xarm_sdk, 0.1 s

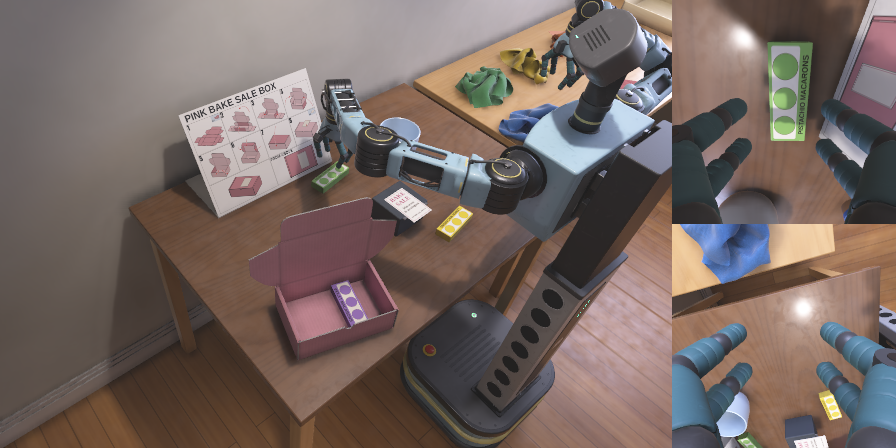R 310 -367 305, 0 0 -100, -98 21 0, 55, tips 18 -36 131, 19 36 131, -19 36 131, -19 -35 131. L 592 245 101, 0 0 -100, 98 21 0, 55, tips 18 36 131, 19 -36 131, -19 -36 131, -19 36 131. Base. Camera -298 1044 1093, 50 -47 -73, -63 -77 7
right.set_servo_cartesian([310.3, -367.1, 305.0, -179.9, -0.1, -102.1])
right.set_gripper_position(421)
right.move_thumb(18.1, -36.0, 131.2)
right.move_index(18.6, 35.5, 131.3)
right.move_middle(-18.6, 35.7, 131.2)
right.move_ring(-18.6, -35.4, 131.1)
left.set_servo_cartesian([591.5, 244.7, 101.2, -179.8, 0.0, 102.2])
left.set_gripper_position(422)
left.move_thumb(18.5, 35.8, 130.8)
left.move_index(18.6, -35.8, 130.7)
left.move_middle(-18.6, -35.5, 130.9)
left.move_ring(-18.6, 35.5, 131.0)
base.move(0.0, 0.0, 0.0)

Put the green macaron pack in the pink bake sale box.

right.set_servo_cartesian([309.7, -367.3, 305.1, -179.9, -0.1, -102.1])
right.set_gripper_position(425)
right.move_thumb(18.1, -36.2, 131.2)
right.move_index(18.6, 35.2, 131.3)
right.move_middle(-18.6, 35.4, 131.4)
right.move_ring(-18.6, -36.2, 130.5)
left.set_servo_cartesian([591.9, 244.8, 96.1, -180.2, 0.0, 101.6])
left.set_gripper_position(425)
left.move_thumb(18.5, 36.0, 130.9)
left.move_index(18.6, -35.6, 130.8)
left.move_middle(-18.6, -35.0, 131.0)
left.move_ring(-18.6, 35.1, 131.1)
